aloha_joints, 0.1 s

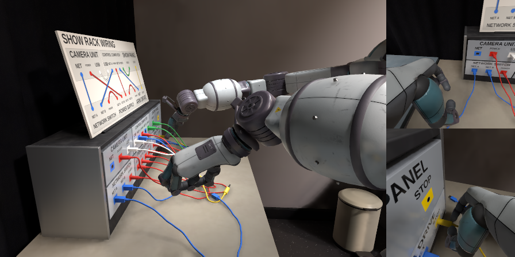R joints 104 49 -84 71 46 -75 131, 941 -502 873, 45 15 -88, -1 -99 -17, 3, tips 22 41 133, 27 74 134, 9 54 88. L joints 118 61 -97 119 45 -58 107, 756 200 975, 20 -43 -88, -91 -42 0, 13, tips 24 -34 133, 26 -82 135, 9 -54 92. Torso joints 422. Base. Camera 691 763 1275, 9 -96 -26, -100 -9 -1
[2.055, 1.070, -1.699, 2.075, 0.791, -1.011, 1.860, 0.11, 0.024, -0.034, 0.133, 0.026, -0.082, 0.135, 0.009, -0.054, 0.092, 1.817, 0.860, -1.466, 1.245, 0.808, -1.310, 2.284, 0.03, 0.022, 0.041, 0.133, 0.027, 0.074, 0.134, 0.009, 0.054, 0.088, 0.422, 0.000, 0.000, 0.000]

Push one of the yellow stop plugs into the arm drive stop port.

[2.022, 1.007, -1.729, 2.135, 0.687, -1.071, 1.992, 0.11, 0.024, -0.034, 0.133, 0.026, -0.081, 0.135, 0.009, -0.054, 0.092, 1.819, 0.855, -1.464, 1.234, 0.814, -1.306, 2.273, 0.05, 0.026, 0.039, 0.134, 0.026, 0.079, 0.135, 0.009, 0.054, 0.093, 0.422, 0.000, 0.000, 0.000]
